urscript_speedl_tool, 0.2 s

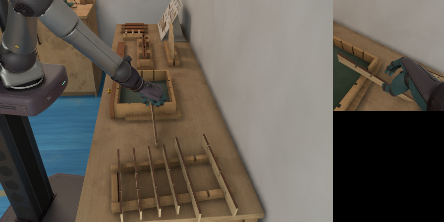R -41 598 925, -1 95 32, 99 -3 13, 29, tips 15 25 124, 24 69 125, 6 68 125, -10 40 66, -21 39 60. Base. Camera 724, 1 57 82, 100 -2 0

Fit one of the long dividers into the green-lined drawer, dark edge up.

speedl(in_tool([-0.004, 0.002, 0.096, 0.07, -0.03, -0.02]), a=5)
rq_move(202)
set_thumb([0.000, 0.000, 0.000])
set_index([0.004, -0.010, 0.000])
set_middle([0.000, -0.005, 0.000])
set_ring([0.000, 0.000, 0.000])
set_little([0.000, 0.000, 0.000])
set_base([0.000, 0.000, 0.00])
